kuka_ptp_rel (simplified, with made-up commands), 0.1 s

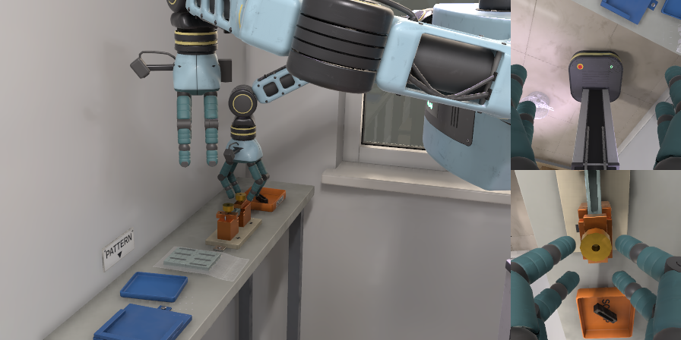R joints 46 84 -73 80 91 -63 22, 384 -561 85, 0 0 -100, 89 -46 -1, 32, tips 18 -24 131, 19 24 131, -19 23 131, -19 -24 131. L joints 103 13 -88 78 -79 97 -23, 485 1 360, 0 0 -100, 0 -100 0, 112, tips 19 66 131, 19 -66 131, -19 -66 131, -19 66 131. Torso joints 789. Base. Camera 478 938 618, -8 -95 -30, -100 8 1

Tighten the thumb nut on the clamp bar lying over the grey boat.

R: PTP_REL {A1 0.06, A2 -1.04, A3 0.52, A4 -1.02, A5 -0.54, A6 -0.58, A7 -12.83}
R: GRIP(32.1)
